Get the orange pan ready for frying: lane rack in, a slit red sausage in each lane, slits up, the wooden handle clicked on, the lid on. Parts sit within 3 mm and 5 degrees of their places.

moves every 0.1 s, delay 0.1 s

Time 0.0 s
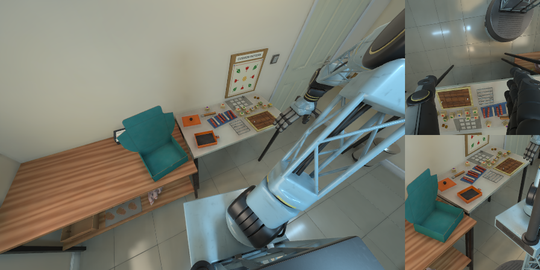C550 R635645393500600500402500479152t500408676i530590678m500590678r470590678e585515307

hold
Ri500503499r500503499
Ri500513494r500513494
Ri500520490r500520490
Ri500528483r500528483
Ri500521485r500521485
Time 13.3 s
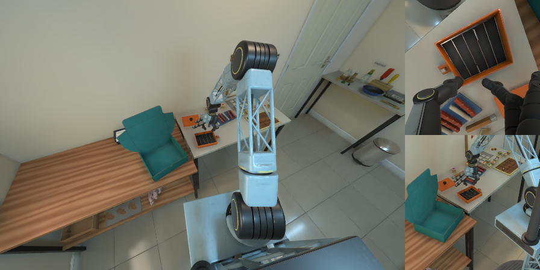C550 R516708444494600504407493536048t500463676i530623659m500535678r470623659e538551371

R514500539498531498500t500487500m500512500
R513500538499530498500t500487500m500512500
R513502538499529499500t500487500i500501499m500512500r500501499
R514507539498528499500t500488500m500511500
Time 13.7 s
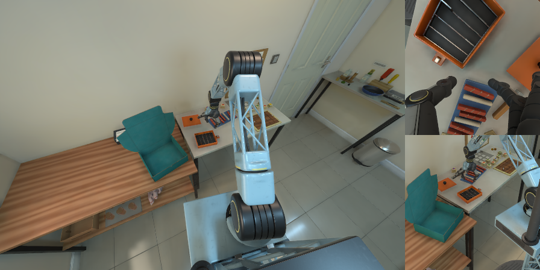C550 R521708461498600502433497574077t500449676i530624657m500549678r470624657e532561377

R514513539498524499500t500488500m500511500
R510522530500514500500t500488500m500511500
R506527518501505500500t500487500m500512500
R504523507t500489500m500510500
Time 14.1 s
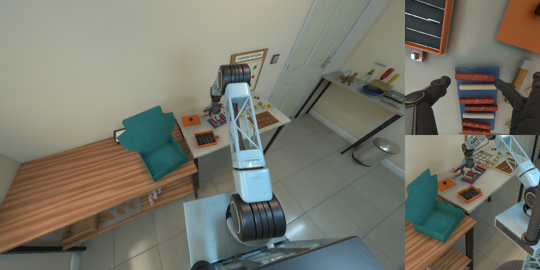C550 R527715475499600500457500590104t500435676i530625657m500563679r470625657e531575385

R501515502m500506499
R500506500
Rt500499499
hold
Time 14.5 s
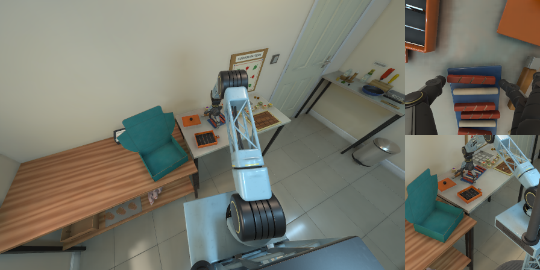C550 R527721476499600501457499590120t500427676i530625657m500571678r470625657e531578386

R500500499
hold
hold
hold
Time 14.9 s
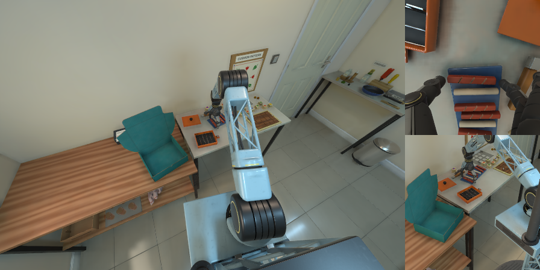C550 R527721476499600501456499590120t500427676i530625657m500571678r470625657e531578386

R500501499t500504500m500496500
R500502498t500506500m500494500
R499502498m500494500
R499501498m500494500
Rm500495500
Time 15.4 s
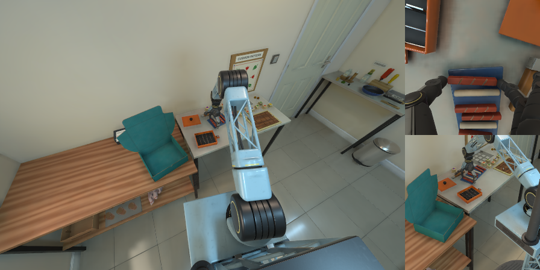C550 R527722475499600501456499590110t500432676i530625657m500565678r470625657e531578386

Rt500498501m500498501
Rt500502501i500498502m500494501r500498502
R500499500t500506501i500493506m500489501r500493506
R500493500t500508501i500493506m500487500r500493506
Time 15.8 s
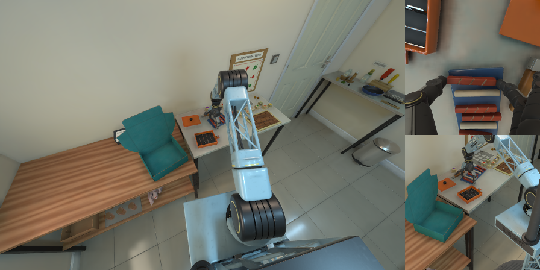C550 R527721475500600501456499590107t500431676i530623659m500562678r470623659e531578386

R499484499i500492506r500492506
R495474493t500510501i500492506m500487500r500492506
R488469484t500510500i500492506m500487500r500492506
R480474474502502501500t500510500i500492505m500487500r500492505
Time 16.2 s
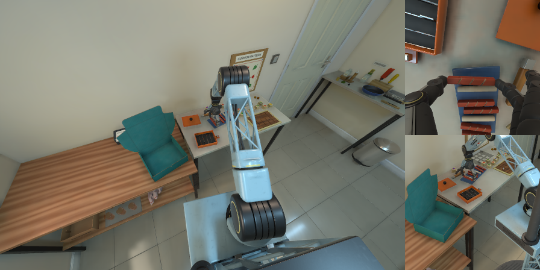C550 R524712472499600501457499590103t500433676i530613666m500560678r470613666e530569382

R473482466505504502500i500492505r500492505
R470491461507506503500t500507500i500492505m500488500r500492505
R469495460509507504500t500506500i500492505m500490500r500492505
R469498459509507504500t500504500i500493504m500493500r500493504
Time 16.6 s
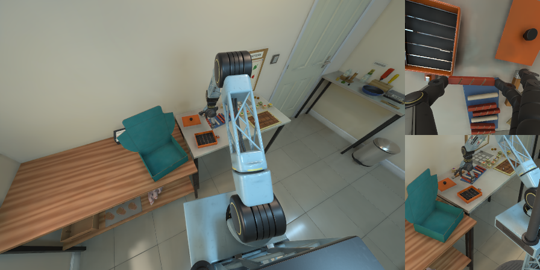C550 R512707457496599512464487592101t500435676i530603673m500559678r470603673e524553371

R469499459509508504500t500502500i500498501m500495500r500498501
R468499460509507503500i500504498m500497500r500504497
R469500461508506503500t500501500i500509495m500498500r500509495
R472502464505504502500i500511493r500511493
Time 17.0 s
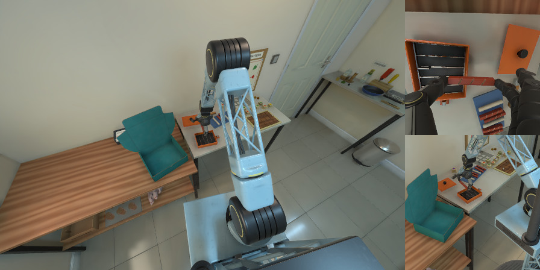C550 R498707440493596526475473593102t500435676i530604672m500560678r470604672e516543360

R476505470502502500500t500503500m500493500
R483507480t500507501i500501499m500488500r500500499
R490507489t500509501i500494504m500487500r500493504
R497505496i500492505r500492505
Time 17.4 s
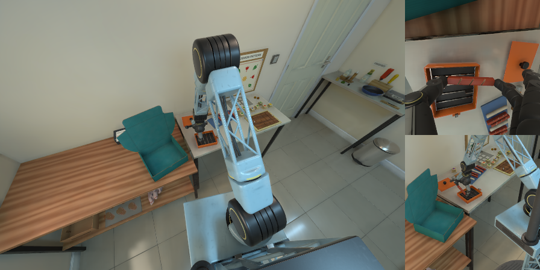C550 R491709431494596529477471593101t500433676i530609669m500558678r470608669e508542356

R500502499i500492505m500489500r500493504
R500500500500500501500t500506500i500494503m500493500r500492504
Rt500504500i500497501m500495500r500496502
Rt500503500i500501499m500496500r500502499
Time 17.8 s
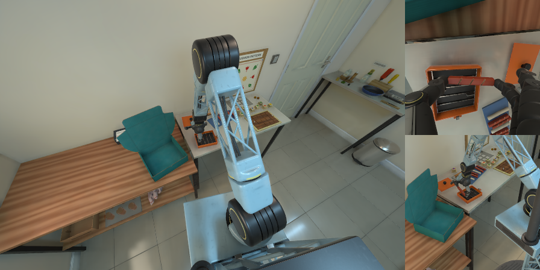C550 R491710431493596528477471593100t500434676i530600674m500558678r470599674e508542357

Rt500502500i500506496m500497500r500508496
Ri500510495m500498500r500511494
Rt500501500i500511494m500498500r500511494
Rt500504500i500507495m500493500
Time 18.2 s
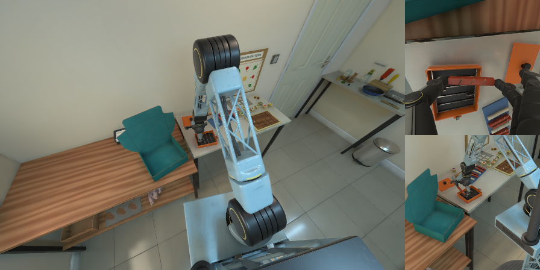C550 R491710431493596528477471593102t500434676i530611668m500560678r470610668e509542357

Rt500508501i500501499m500488500r500499501
R500501500t500510500i500496502m500487500
R500508501501501499500i500492505r500494504
R500516501501502499500t500507500i500492505m500491500r500494503
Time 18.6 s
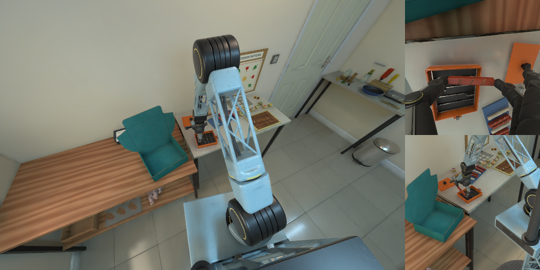C550 R490711431493595529477470593100t500435676i530609669m500558678r470609669e507543358

R500518501t500504500i500492505m500493500r500496502
R501515500t500503500i500497501m500495500
R501510499t500502500i500503498m500496500r500502499
R499507499t500502500i500508495m500497500r500505497
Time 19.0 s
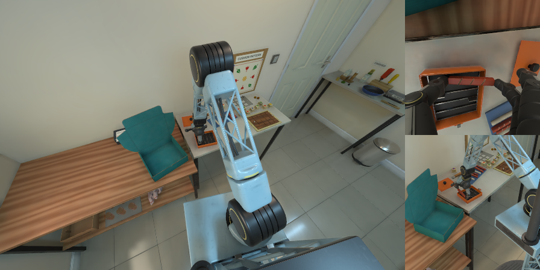C550 R491718431494595529478470593101t500435676i530603672m500559678r470605671e506547361

Rt500502500i500510494r500508495
Rt500502500i500509494m500498500r500509494
Rt500501500i500508494r500508494
Ri500507495r500506495
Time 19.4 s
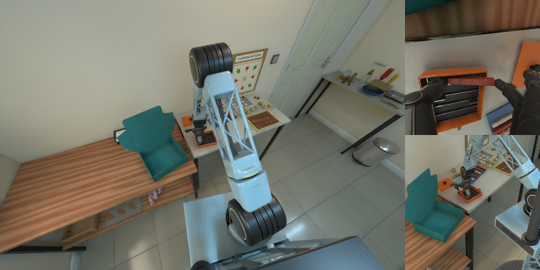C550 R491718431494595529478470593102t500434676i530614665m500560678r470615665e506548362

Ri500504498m500498500r500503498
R500501500t500501500i500498501m500499500r500499501
R500502500500499501500t500499500i500495504m500500501r500496503
Rm500501500
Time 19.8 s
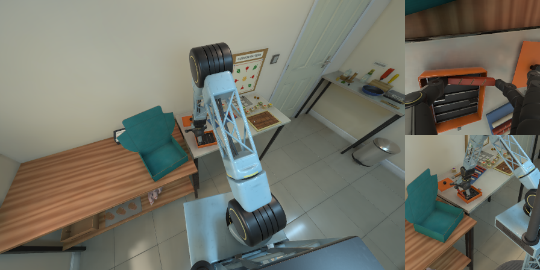C550 R491718431494595529478470593104t500434675i530615665m500561678r470616664e507548362

hold
R500500500t500498500
R500498500t500496500m500502500
R499493503499500500500t500492500i500503497m500507500r500504498
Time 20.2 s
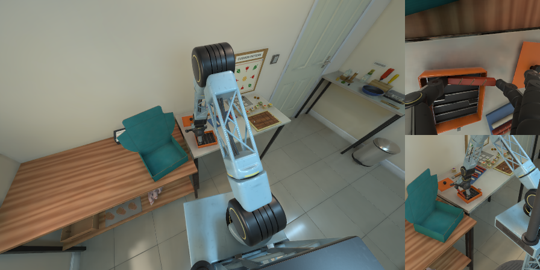C550 R491718431493596529478470593107t500432675i530614666m500562678r470614666e507548362

R498488508497500499500t500491500i500507494m500510500r500507495
R495486518496500499500t500490500i500509493m500511500r500508494
R493487528496500499500t500492501i500507494m500511500r500506495
R492491536496500499500t500489500i500504496m500511500
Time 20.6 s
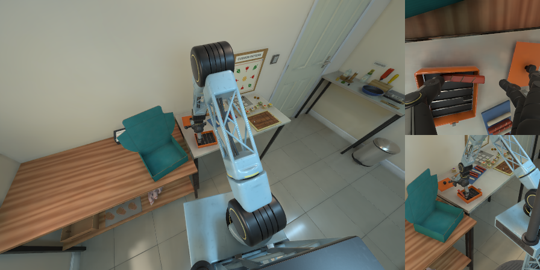C550 R489713438494597524477476594130t500422676i530622659m500575678r470622660e506548362

R491495539496500499500t500491500i500502498m500511500r500502498
R493501529497500499500t500489500m500511500
R497505515m500508500r500501498
R500504503500500500500r500503497
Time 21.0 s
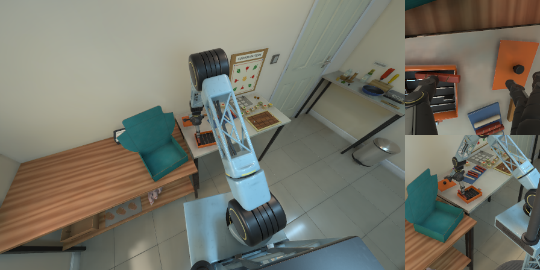C550 R486712450496598518477481595152t500408675i530624657m500590678r470621660e504554366

R501504496r500505496
R502504493t500500501r500503497
R502504491r500503497
R502504490t500501501
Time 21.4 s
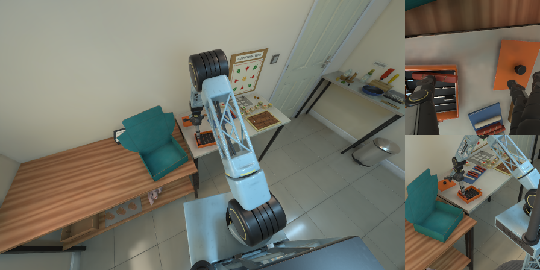C550 R487713448496598518477482596152t500405675i530624657m500591678r470624658e504554366

R502503490
R502501491
R502500492
R503502490
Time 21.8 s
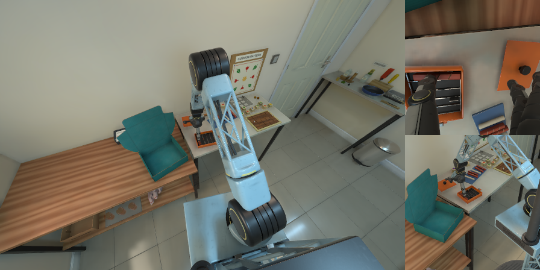C550 R487714444496598519477480595152t500407676i530624657m500591678r470625657e504552365

R504504488
R503506491
R501507495
R501505497
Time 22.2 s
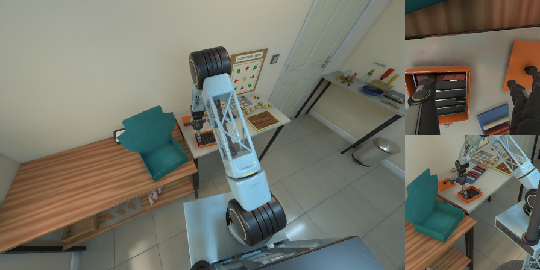C550 R488716441496598519477481595152t500407676i530624657m500591678r470625657e505552364

R501503496
R501502495t500501500
R501502496
hold
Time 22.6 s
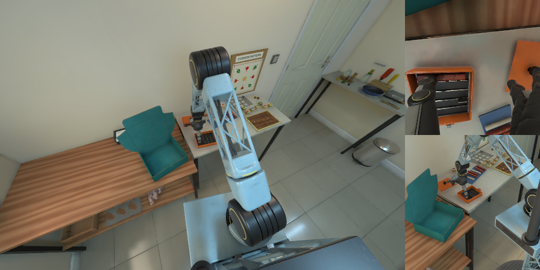C550 R489716439496598518477481596152t500407676i530624657m500591678r470625657e505551364

R501501499
R500498500t500501500
R500495500
hold
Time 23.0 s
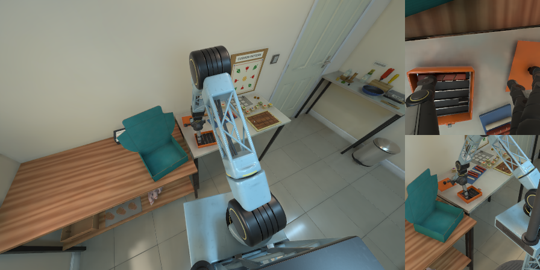C550 R489715439496598518477481595152t500408676i530624657m500591678r470625657e505550363

R501498500
Rt500499500
hold
hold
hold
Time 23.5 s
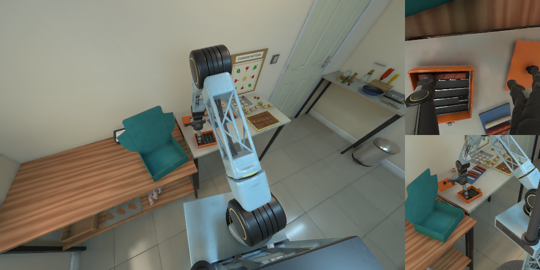C550 R489715439496598519477480595152t500407676i530624657m500591678r470625657e505550363

hold
R499502500
R499505500500499500500
R499504501
R499502503
R499502503
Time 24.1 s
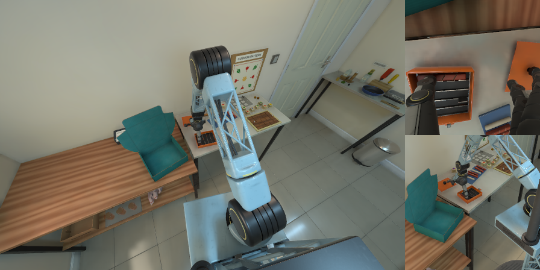C550 R489716439496598519476481595152t500407676i530624657m500591678r470625657e505551364

R499501503
R499500502t500502501
R500499501
R500497500
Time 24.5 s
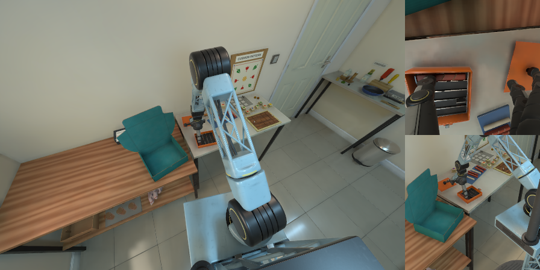C550 R488716440496598518476481595152t500406676i530624657m500591678r470625657e505552364

R500494500
R500495500
hold
Rt500499500
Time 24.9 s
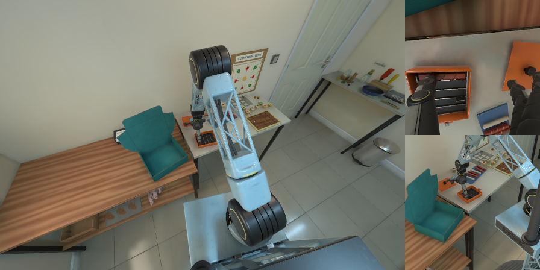C550 R488714440495598519476481595152t500408676i530624657m500591678r470625657e505550363

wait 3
Rt500501500
hold
hold
R503492503t500503499m500496500
R509485507t500506499m500493500
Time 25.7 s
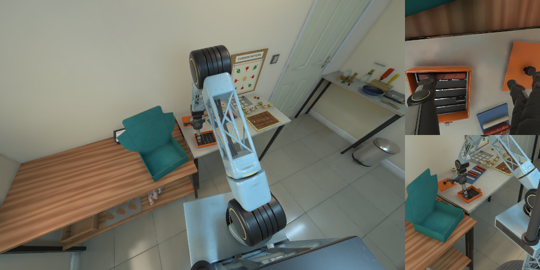C550 R489713440496598519476481595152t500409676i530624657m500589678r470625657e506550363

R521485517499500500500t500509500m500490500
R532491527499499500500t500510500m500490500e523503511
R539497533497497500500t500510500m500490500e528510517
R540498535496494499500t500508500m500496500
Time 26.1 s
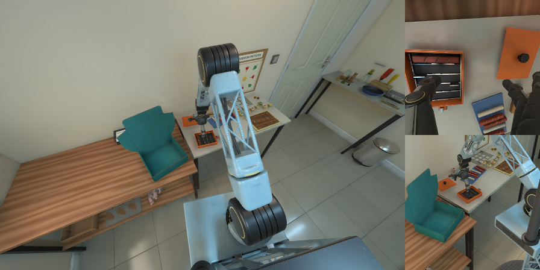C550 R501709450495598517474483595133t500420676i530624657m500576678r470625657e514551367

R541499535496492499500t500506500m500496500
R541500535496492499500t500497500
R542500535495492498500t500498501i500497503m500492501r500497503
R540500535495492498500t500498499i500501500m500499500r500501500
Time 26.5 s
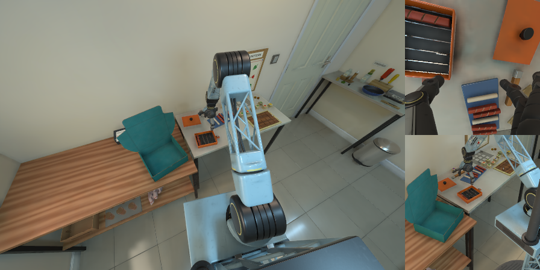C550 R518708465496600509462490592127t500422677i530624658m500572679r470624657e527559376

R540501535496492498500t500504499m500499499
R541502535497493498500t500503500i500501499m500499500r500500499
R541506534497493498500t500506501i500498502m500492501r500498502
R537512532497494498500t500502500i500501499m500501500r500501499
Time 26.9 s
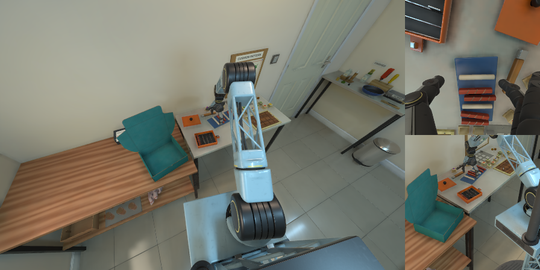C550 R536709480498600502452497588120t500425677i530623659m500568679r470622660e538573384

R527522524i500502498r500504496
R516527514500499499500r500503497
R507523505r500503497
R502515501i500503497r500504496
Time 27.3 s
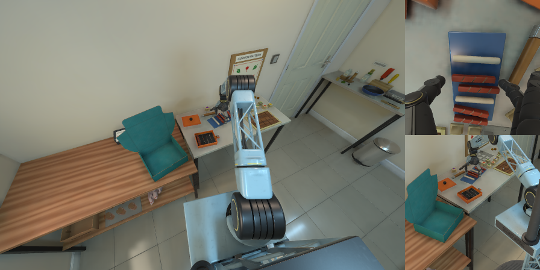C550 R545719487500600500449500586121t500426676i530622659m500571678r470622660e542586390

R500507500
R499502500
hold
hold
